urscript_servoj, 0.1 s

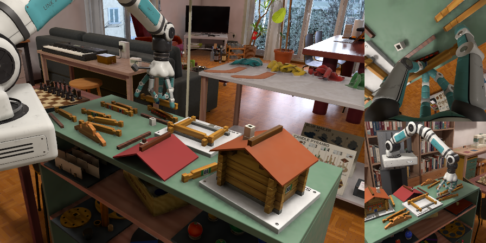R joints -30 53 70 1 61 9, 616 334 76, -8 -3 -100, 93 35 -8, 9, tips 0 -13 145, 92 -30 144, 6 10 144, -6 10 144, -92 -30 144. Torso joints 722. Base. Camera 87 -694 470, 49 78 -39, 85 -52 3
servoj([-0.5318, 0.9256, 1.2220, 0.0225, 1.0730, 0.1622])
rq_move(241)
set_thumb([0.000, -0.013, 0.145])
set_index([0.092, -0.030, 0.144])
set_middle([0.006, 0.010, 0.144])
set_ring([-0.006, 0.010, 0.144])
set_little([-0.092, -0.030, 0.144])
set_torso([0.722])
set_base([0.000, 0.000, 0.0000])

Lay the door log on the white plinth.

servoj([-0.4538, 0.8989, 1.2651, 0.0158, 1.0491, 0.0872])
rq_move(255)
set_thumb([0.000, 0.008, 0.130])
set_index([0.089, -0.029, 0.145])
set_middle([-0.002, -0.007, 0.132])
set_ring([0.002, -0.007, 0.133])
set_little([-0.089, -0.029, 0.145])
